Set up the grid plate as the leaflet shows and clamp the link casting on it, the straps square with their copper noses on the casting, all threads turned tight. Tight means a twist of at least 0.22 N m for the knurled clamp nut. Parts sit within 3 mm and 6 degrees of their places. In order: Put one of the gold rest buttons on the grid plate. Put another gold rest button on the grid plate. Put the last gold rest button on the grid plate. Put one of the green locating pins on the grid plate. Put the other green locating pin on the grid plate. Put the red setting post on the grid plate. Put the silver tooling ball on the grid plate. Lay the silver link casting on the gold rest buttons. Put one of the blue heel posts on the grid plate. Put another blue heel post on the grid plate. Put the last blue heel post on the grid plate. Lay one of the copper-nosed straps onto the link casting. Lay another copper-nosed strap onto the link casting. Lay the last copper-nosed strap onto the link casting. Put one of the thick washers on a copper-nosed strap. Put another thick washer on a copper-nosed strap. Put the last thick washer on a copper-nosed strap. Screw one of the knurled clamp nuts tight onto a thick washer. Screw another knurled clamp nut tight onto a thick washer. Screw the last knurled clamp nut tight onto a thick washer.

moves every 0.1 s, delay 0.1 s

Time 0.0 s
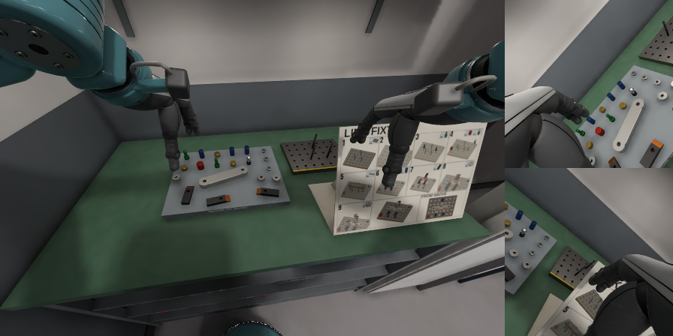C544 R555550308500600500504500600096t515488623i521606624m504606625e621526267 L467550317500600500497500400096t515512623i521394624m504394625e395518286

hold
L500492500
L500479500
L500471500
L500471500
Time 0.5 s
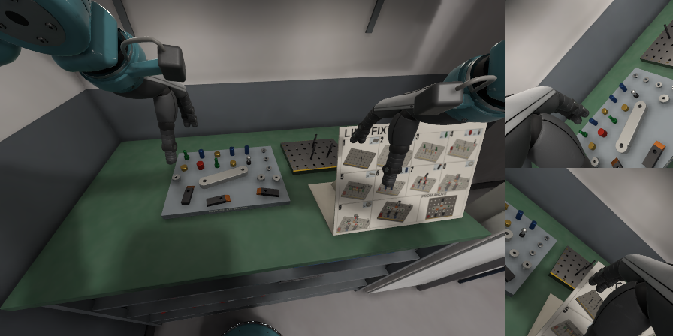C544 R555550308500600500504500600096t515488623i521606624m504606625e621526267 L467544317500600500497500400096t515512623i521394624m504394625e395516286

L500480500
L500491500
hold
L500500500
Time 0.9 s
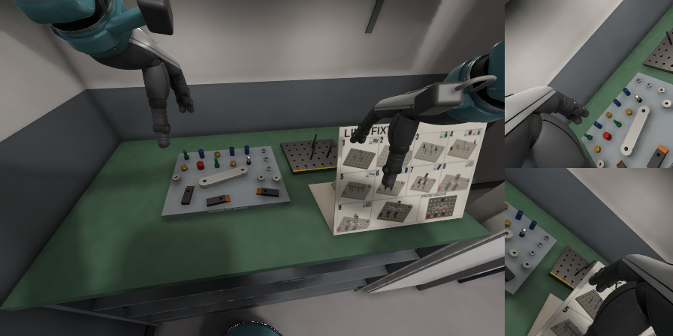C544 R555550308500600500504500600096t515488623i521606624m504606625e621526267 L467537317500600500497500400096t515512623i521394624m504394625e397512285

hold
B502497496
B507488485
B513476470
B519464455
B523455444
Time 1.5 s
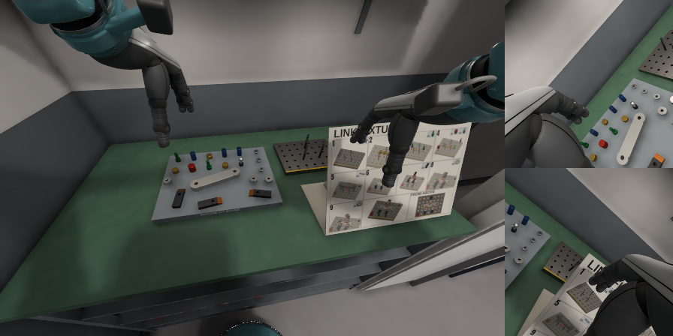C544 R555550308500600500504500600096t515488623i521606624m504606625e626526266 L467537317500600500497500400096t515512623i521394624m504394625e402513289

B526449437
B527445433
B528445432
B526448436
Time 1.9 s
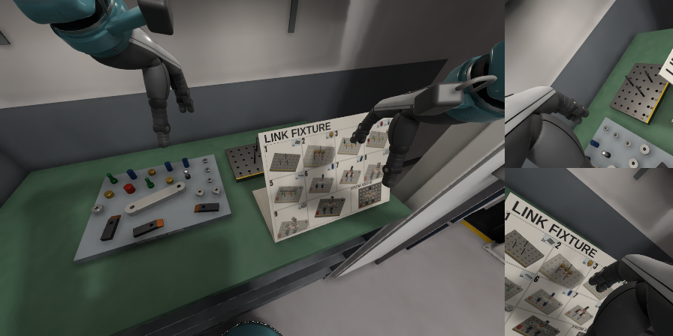C544 R555550308500600500504500600096t515488623i521606624m504606625e622526266 L467537317500600500497500400096t515512623i521394624m504394625e397512285

B523454443
B519462452
B515473465
B509485480
